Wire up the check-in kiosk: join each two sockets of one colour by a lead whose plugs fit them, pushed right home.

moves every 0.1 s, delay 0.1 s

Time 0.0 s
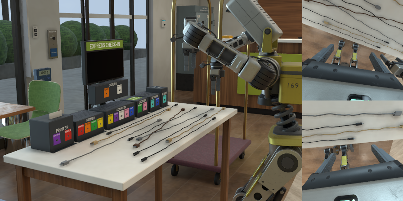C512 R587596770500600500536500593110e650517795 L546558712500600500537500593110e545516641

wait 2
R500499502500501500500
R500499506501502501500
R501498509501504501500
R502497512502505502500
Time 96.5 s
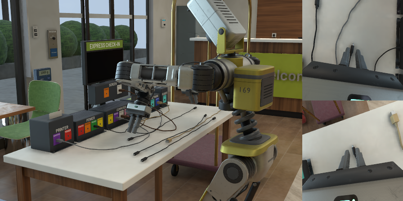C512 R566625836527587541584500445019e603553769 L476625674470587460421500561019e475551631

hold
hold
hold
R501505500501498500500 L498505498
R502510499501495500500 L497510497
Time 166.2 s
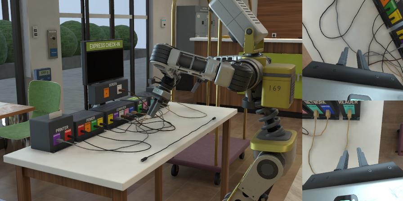C512 R563607841451586510520500598027e640553784 L498608682453587482464500593027e511534626

R506501481500513500500 L499501482500496500500
R506502474500517500500 L499502476500494500500
R506502471500518500500 L499502473500494500500
R507502471500518500500 L498502473500494500500
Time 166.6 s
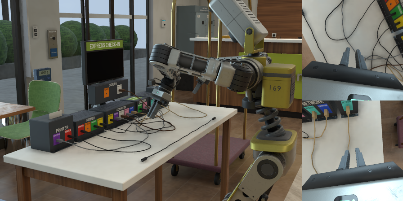C512 R565608833454587519537500593019e650553782 L498608675455587479458500591019e510534621

R507502471499519501500 L498502474500494500500
R507502471499519501500 L499502473500494500500
R507503471499519500500 L500503473500494500500
R507503471499519500500 L499503473499494500500
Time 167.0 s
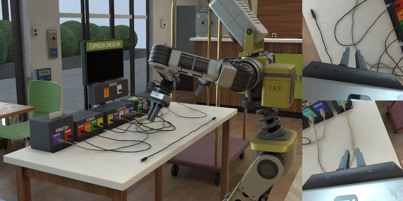C512 R569609819461586533564500576019e659554779 L497609661457587475449500586019e509534608

R507503471500519500500 L499502474499494500500
R508503471500519500500 L499502473500494500500
R508503471499519500500 L499502473500494500500
R507502471499519500500 L499502473500493500500
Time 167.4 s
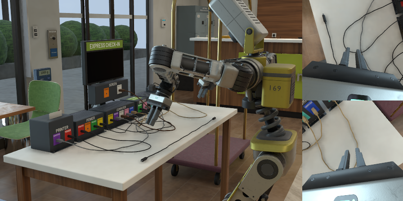C512 R572610806472586542584500555019e659554779 L497610650459587471442500581019e510535598

R507502472499518500500 L499503473500493500500
R507503471500518500500 L499503474500494500500e505500479
R507503471500519500500 L499502474500494500500e506499479
R507503471499519500500 L498502473500494500500
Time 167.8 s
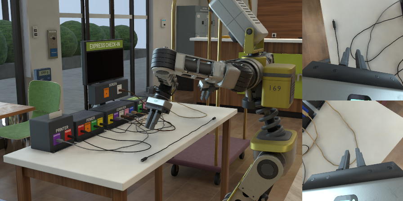C512 R575611795483586548594500533019e655554781 L497611639462587468435500576019e511535591

R507503471499519500500 L499503473499494500500
R507503471500519500500 L499503474499494500500
R507503471500519500500e472498507 L499502474500494500500e509510475
R507502471499519500500 L499502473500494500500e511514472
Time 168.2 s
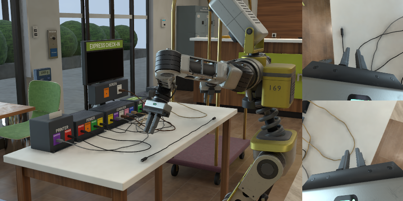C512 R579612782497586550600501505019e645554783 L496613627465586464428500569019e515537581

R507502471499519500500 L499502472500494500500
R507504473500519500500 L499503474500494500500
R507507478500519500500 L498507477500494500500
R507512484499518500500 L497513479499494500500
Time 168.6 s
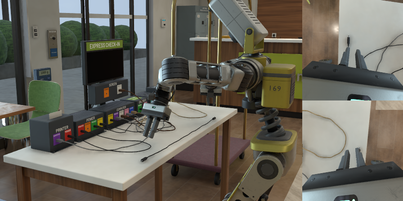C512 R582613769511586549597501476019e633555785 L496613616468587461422500563019e520542569

R506520494499516500500 L496520484499495500500e504516491
R505525503500514500500 L496524490500496500500
R503521505500508500500 L496520494500497500500
R502513504500503500500 L497512497
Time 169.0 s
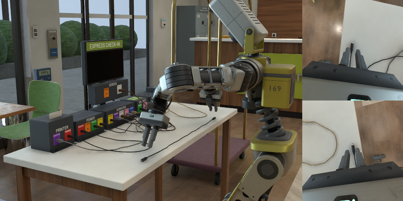C512 R585621766523587544588500453019e628558785 L494622608472587458417500556019e522548565

R502506502 L499506498
hold
hold
hold
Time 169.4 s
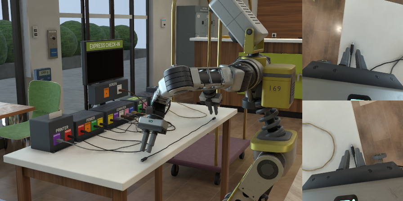C512 R585625767525587544587500450019e628560785 L493625607472586458417500555019e522549565

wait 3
R499500501
hold
R499500500
hold
hold
R500505501e499499500 L498505497500497500500
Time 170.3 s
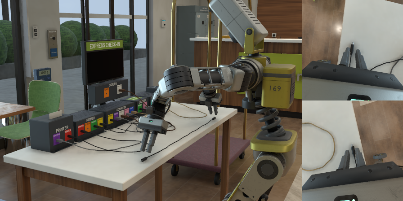C512 R585625767525587544587500450019e628560785 L493625607472586458417500555019e522549565

R501511503e499499500 L497509494500494500500e499506501
R501515502 L498513495500495500500
R500515501 L499515498
R500511500 L499513499
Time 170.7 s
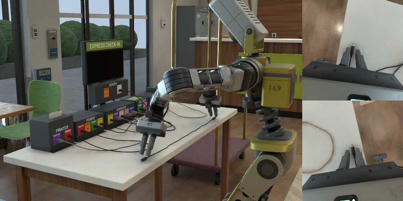C512 R585630768525587544587500450019e627560784 L493630606475586456413500550019e521551566

R500507500 L500508500
R500503500 L500504500
R500501500
hold
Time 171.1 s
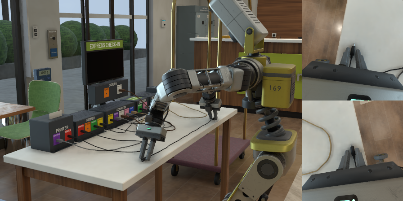C512 R585632768524587544587500450019e627561784 L492632605475586456413500550019e521552567

R500501500500500500481 L500502500501500499481
hold
L500502500500500500500
hold
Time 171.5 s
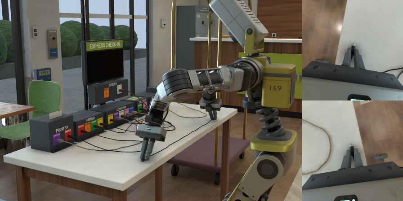C512 R585632768525587544587500450011e627561784 L493632605475587457413500550011e521552567

hold
hold
R499495500 L500495501
R498487499 L501488501
R499476498 L501477502
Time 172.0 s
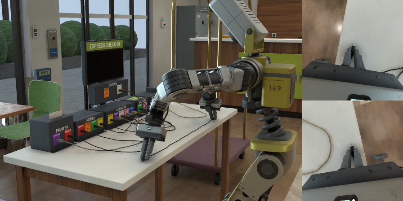C512 R585631768525587544587500450010e627560785 L492631606475587457413500550011e521551566

R499468497 L502468503
R498461497 L502460503
R498458497 L502458503
R499466498500501499500 L501466502
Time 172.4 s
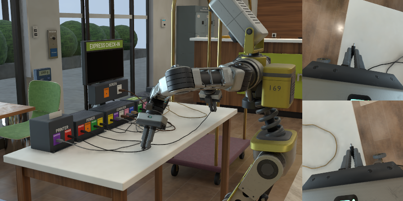C512 R584616767524587544587501451010e628556785 L493616607475587457414500550011e524547563

R500478499 L500478501
R499490500 L500490501
hold
R500500500 L500500500
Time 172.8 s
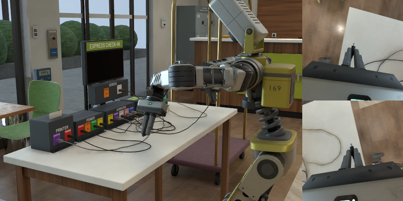C512 R584607766525587543587500450010e628554785 L494608607475587457413500550011e525546562

hold
hold
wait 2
B501500501
B509500509
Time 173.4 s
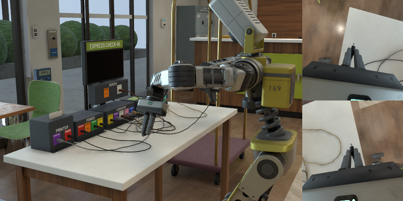C512 R584607766525587543587500450010e628554785 L494607607475587457413500550011e525546563

B523500524
R497501500 L499501500 B536501538
L498502500500499499500 B540502542
L499501499 B533501534
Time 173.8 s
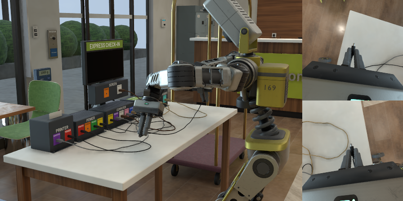C512 R569607768522587545590500456010e611554789 L489607603478587455410500544011e523546560

B517500518
R503499500 L502498501
hold
R501500500
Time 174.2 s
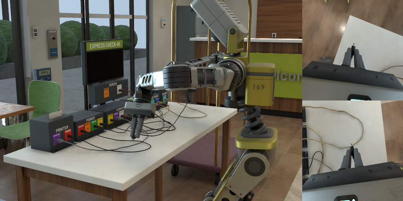C512 R552607768520586546592500462010e594554792 L484608598482587454407501537011e521546558

hold
hold
hold
hold
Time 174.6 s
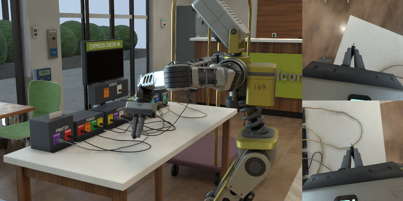C512 R553607768519587546592500462010e595554792 L485608599482587454407500538011e521546558

hold
hold
hold
hold
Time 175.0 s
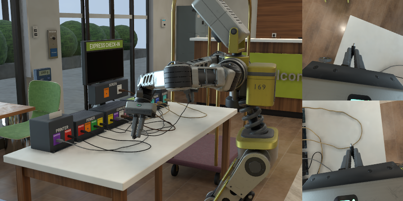C512 R553607768519587546592500462010e595554792 L485608599482587454407500538011e521546558

hold
hold
hold
hold
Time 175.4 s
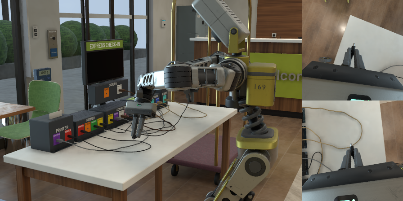C512 R553607768519587546592500462010e595554792 L485608599482587454407500538011e521546558

R492497501500497500500 L494498505500503500500
R483493502500494500500 L488496510500507500500
R471489503500490500500 L479493516500513500500
R462485503500486500500e478478494 L473491521500517500500
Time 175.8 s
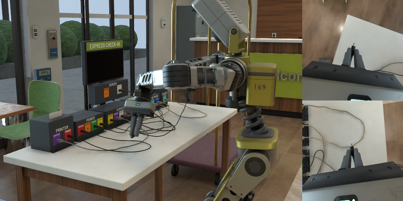C512 R550606768517587547594500466010e592553792 L482607601479587455409501542011e519545560

R457484502500484500500e476469492 L470490524500518500500
R456484500500484501500e476475490 L469491525500518500500
R457486496500484501500e477484490 L470491527501519501500
R458487492500483500500 L471492528501519501500
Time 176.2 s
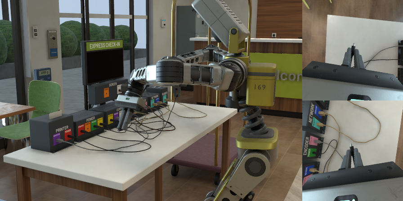C512 R532599769507587550599500488010e582544788 L469603611469587461424501565011e514542566

R462489483500483500500 L472494528500519500500
R466491475500484501500 L473496530500519500500
R471492468500484501500 L474497531500518501500
R474493463500484500500 L476498531500518501500
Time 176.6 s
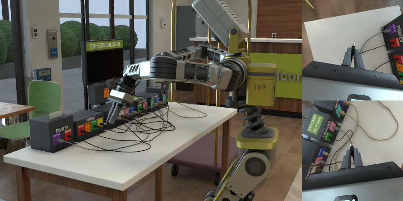C512 R515594761494586550599500513010e571540783 L457600623459587473446501584010e509540574

R475494461500484500500e474493481 L478500533501519500500
R475494462500484500500e476492480 L479502535501519500500
R471495468500484500500e478495480 L481504536500519500500
R465497474499484500500e480498481 L484506536500518501500e491501521
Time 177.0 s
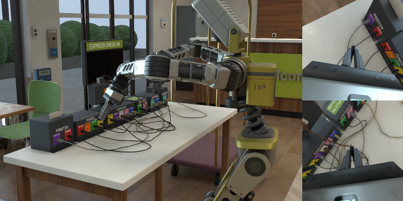C512 R503591745482586547593500537010e559537774 L446600638453587486471500596010e504540582

R460498481499484500500 L487509536500518501500e492503520
R457499486500484501500 L490511537500519500500e492506521
R455500487500484501500 L494514537501519500500e493509519
R455500488500484501500e484510483 L497516536501518500500e494509518
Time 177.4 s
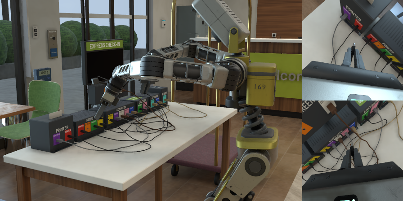C512 R486590735471587541581499558010e551537766 L440604654450587499499501600010e500542592

R455499488500484501500 L500518535500518500500
R456500489500484500500 L501519534500519500500
R459501494500484501500 L499521529500519500500
R464502500500484501500 L495521522501517500500
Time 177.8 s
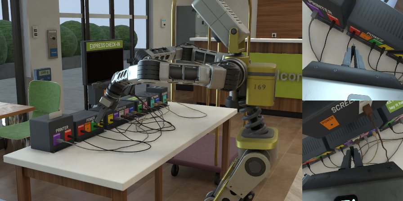C512 R467590730462587532565499576010e544541757 L439612670452587514528500596010e498547600

R470502507500488501500 L492521515501513500500
R477503511500492500500 L490520508500509501500
R485502509500496500500 L493514504500505501500
R493501505 L497507502
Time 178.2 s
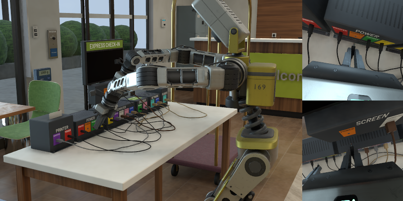C512 R453591731457587525549500587010e540544752 L436621677456587523547500588010e497553605

R498500502
hold
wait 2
L499500500
hold
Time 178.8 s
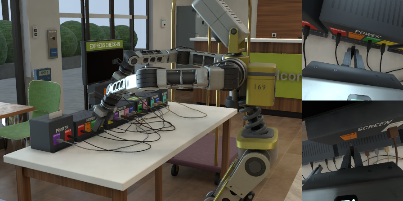C512 R451592733456587524548500587010e540545751 L435623678456586524548500588010e497555606

hold
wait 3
R501500500
hold
hold
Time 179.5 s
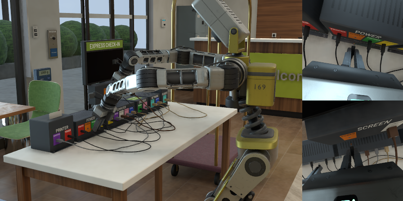C512 R451592733456587524549500587010e540545751 L435623678456586524548500588010e497555606

hold
R495500503 L495500502
R490500506500499500500 L491500505500500499500
R489501506 L490500506
R491500505 L491499505
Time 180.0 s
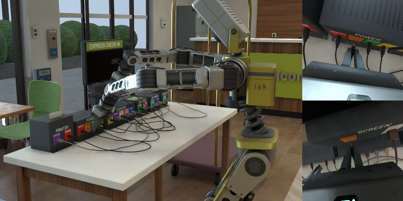C512 R449592734456587524548500588010e539545750 L433623679457587524548500588010e496555608

R493500503500500501500 L493499504500500501500
R494500502 L494500503
L495501503501500501500
R497501503
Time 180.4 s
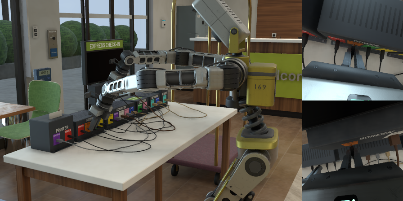C512 R446592735456587524548500588010e538546747 L430623680457587524548500588010e496556612

hold
hold
R494501504501500502500 L494501503
R491502505 L491501505501500502500
R490502506501500502500 L489501506
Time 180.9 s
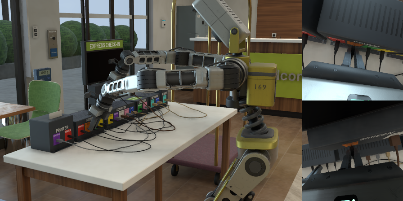C512 R446592735456587524548500588010e538546747 L430623680457587524548500588011e496557612

R488502506 L488501506
R489502506501500502500 L490501506501500502500
R489502506501500503500 L488501506502500503500
hold
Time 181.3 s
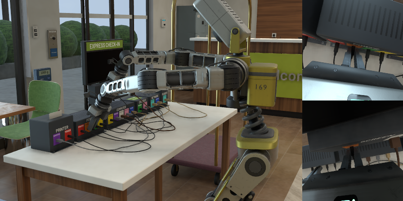C512 R445592736456587524548500588010e537547745 L429623681456587524548500588011e496558615

R489502506
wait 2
R495501503500500502500e502494504 L495501503501500502500
R501501500500500501500e503494508 L501500500501500501500
R502500499500500500500 L502500499501500500500
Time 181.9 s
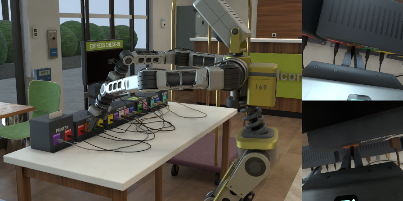C512 R445592736456587524548500588010e537546745 L429623681456587524548500588011e496557614

L502500499500500500500
hold
hold
R501500499500500500513 L501500499500500499513
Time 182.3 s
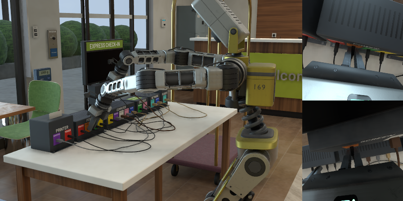C512 R445592736456586524548500588010e538545747 L429623681456586524548500588011e496557613

hold
R501500500 L501499500500500500500
L500500500
R502498499 L502498499
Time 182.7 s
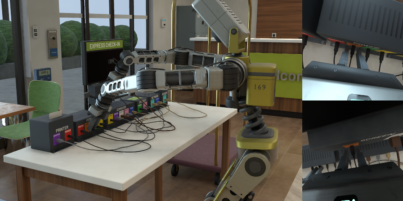C512 R445592736456586524548500588023e538545747 L429623681456587524548500588024e496557612

R505493497 L505493496
R510486494 L510486494
R516480492 L516480492
R523480487 L521477489
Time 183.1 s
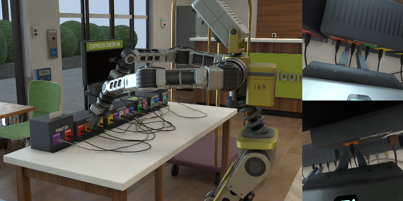C512 R448589734456586524548500588023e539544749 L432620679456587524548500588024e496554609

R530484483 L524477486
R537491480e513487518 L527479484
R542497477e513489517 L531480483
R546500475e511492514 L532481482
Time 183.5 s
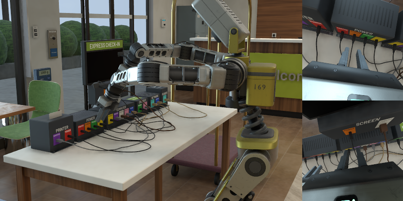C512 R461582727455586524548500588023e544538756 L442610674456587524548500588024e498547597

R547501474e509493510 L532481482
R544501475e507494507 L531482483
R541501476e504495503 L529483484
R531500482e502496501 L521488488
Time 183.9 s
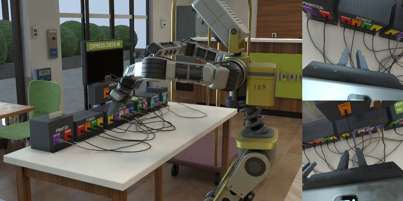C512 R481582716455586524548500588023e548535761 L457601666456586524548500588024e503542585

R517501490e500498499 L511493494
R507501496 L504498498
hold
L500500500
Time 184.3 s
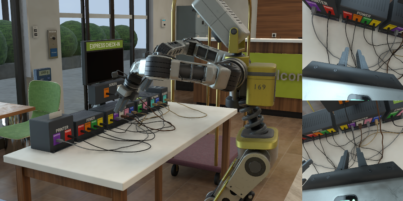C512 R490582711456586524548500588023e549533761 L463598662456587524548500588024e505540580

hold
hold
hold
hold
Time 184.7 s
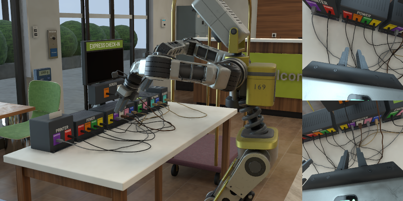C512 R490582711456586524548500588023e549533761 L463598662456587524548500588024e505540580

hold
hold
hold
